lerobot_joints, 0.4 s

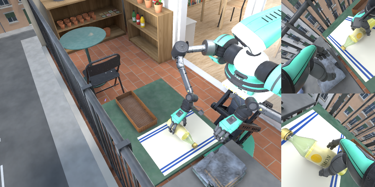R joints 109 25 -121 102 53 -57 95, 543 -36 42, 0 1 -100, 100 0 0, 83, tips 15 -3 124, 24 95 126, 6 95 125, -10 40 62, -22 39 56. L joints 47 65 -32 135 56 -84 45, 443 196 174, 0 -1 -100, -98 18 0, 60, tips 15 -9 124, 21 -84 126, 4 -85 125, -12 -85 122, -27 -83 111. Torso joints 233. Base. Camera 1089 566 1093, -33 -66 -68, -85 52 -8
{"right_j1.pos": 108.8, "right_j2.pos": 25.3, "right_j3.pos": -121.2, "right_j4.pos": 101.6, "right_j5.pos": 52.7, "right_j6.pos": -57.1, "right_j7.pos": 94.5, "right_grip.pos": 86, "right_thumb_x.pos": 14.7, "right_thumb_y.pos": -2.6, "right_thumb_z.pos": 124.4, "right_index_x.pos": 23.6, "right_index_y.pos": 94.5, "right_index_z.pos": 125.8, "right_middle_x.pos": 6.4, "right_middle_y.pos": 95.5, "right_middle_z.pos": 125.2, "right_ring_x.pos": -9.8, "right_ring_y.pos": 40.3, "right_ring_z.pos": 61.6, "right_little_x.pos": -21.7, "right_little_y.pos": 38.9, "right_little_z.pos": 55.6, "left_j1.pos": 47.0, "left_j2.pos": 64.8, "left_j3.pos": -32.0, "left_j4.pos": 134.8, "left_j5.pos": 56.3, "left_j6.pos": -84.2, "left_j7.pos": 44.8, "left_grip.pos": 63, "left_thumb_x.pos": 15.3, "left_thumb_y.pos": -8.9, "left_thumb_z.pos": 124.4, "left_index_x.pos": 20.9, "left_index_y.pos": -83.9, "left_index_z.pos": 125.7, "left_middle_x.pos": 4.1, "left_middle_y.pos": -84.8, "left_middle_z.pos": 125.3, "left_ring_x.pos": -12.4, "left_ring_y.pos": -85.2, "left_ring_z.pos": 121.6, "left_little_x.pos": -26.5, "left_little_y.pos": -83.3, "left_little_z.pos": 110.7, "t1.pos": 232.9, "forward.pos": 0.0, "left.pos": 0.0, "turn_left.pos": 0.0}

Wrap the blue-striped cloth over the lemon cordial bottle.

{"right_j1.pos": 113.1, "right_j2.pos": 26.5, "right_j3.pos": -120.0, "right_j4.pos": 103.6, "right_j5.pos": 57.5, "right_j6.pos": -58.5, "right_j7.pos": 91.8, "right_grip.pos": 85, "right_thumb_x.pos": 14.8, "right_thumb_y.pos": -2.3, "right_thumb_z.pos": 124.4, "right_index_x.pos": 23.5, "right_index_y.pos": 95.3, "right_index_z.pos": 125.7, "right_middle_x.pos": 6.4, "right_middle_y.pos": 95.5, "right_middle_z.pos": 125.2, "right_ring_x.pos": -9.8, "right_ring_y.pos": 40.3, "right_ring_z.pos": 64.8, "right_little_x.pos": -20.6, "right_little_y.pos": 38.4, "right_little_z.pos": 57.9, "left_j1.pos": 47.0, "left_j2.pos": 64.7, "left_j3.pos": -32.1, "left_j4.pos": 134.6, "left_j5.pos": 56.2, "left_j6.pos": -84.1, "left_j7.pos": 44.7, "left_grip.pos": 63, "left_thumb_x.pos": 15.3, "left_thumb_y.pos": -8.8, "left_thumb_z.pos": 124.4, "left_index_x.pos": 20.9, "left_index_y.pos": -83.7, "left_index_z.pos": 125.7, "left_middle_x.pos": 4.1, "left_middle_y.pos": -84.6, "left_middle_z.pos": 125.3, "left_ring_x.pos": -12.4, "left_ring_y.pos": -85.4, "left_ring_z.pos": 121.6, "left_little_x.pos": -27.5, "left_little_y.pos": -86.6, "left_little_z.pos": 108.9, "t1.pos": 233.4, "forward.pos": 0.1, "left.pos": 0.0, "turn_left.pos": 0.0}
